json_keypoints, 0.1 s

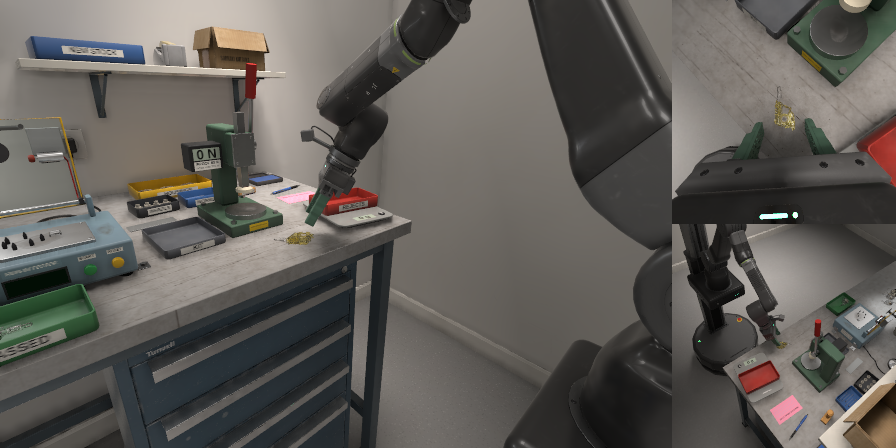R 662 -9 67, 30 36 -88, 77 -64 0, 58. Camera 105 428 324, 69 -63 -37, -67 -74 2
{"arm": {"points": [625.5, -53.0, 173.0, 631.6, 15.5, 67.1, 692.2, -34.3, 67.4]}}

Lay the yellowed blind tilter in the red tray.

{"arm": {"points": [629.4, -46.0, 153.0, 636.3, 22.5, 47.1, 696.1, -28.3, 47.3]}}
